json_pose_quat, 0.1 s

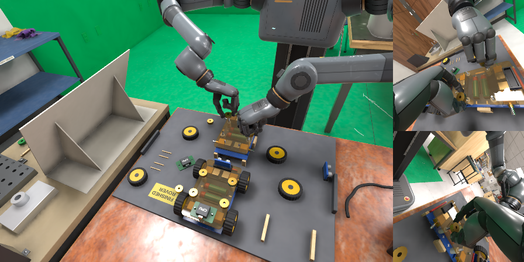R 469 -102 103, 22 21 -95, -42 90 10, 10, tips 16 26 123, 25 61 125, 6 45 65, -13 42 59. L 525 -4 101, 1 -4 -100, -59 80 -3, 9, tips 15 -26 123, 25 -59 125, 6 -44 64, -14 -42 57. Camera 992 161 595, -56 -45 -69, -53 84 -12
{"right": {"position": [0.469, -0.102, 0.103], "rotation": [0.131, -0.207, 0.966, 0.081], "gripper": 0.010, "thumb": [0.016, 0.026, 0.123], "index": [0.025, 0.061, 0.125], "middle": [0.006, 0.045, 0.065], "ring": [-0.013, 0.042, 0.059]}, "left": {"position": [0.525, -0.004, 0.101], "rotation": [0.002, 0.313, -0.949, 0.019], "gripper": 0.009, "thumb": [0.015, -0.026, 0.123], "index": [0.025, -0.059, 0.125], "middle": [0.006, -0.044, 0.064], "ring": [-0.014, -0.042, 0.057]}}

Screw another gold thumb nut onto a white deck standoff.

{"right": {"gripper": 0.000, "thumb": [0.017, 0.033, 0.122], "index": [0.025, 0.055, 0.123]}, "left": {"position": [0.525, -0.004, 0.102], "rotation": [0.002, 0.314, -0.949, 0.019], "gripper": 0.000, "thumb": [0.019, -0.040, 0.120], "index": [0.024, -0.046, 0.120], "ring": [-0.013, -0.042, 0.057]}}
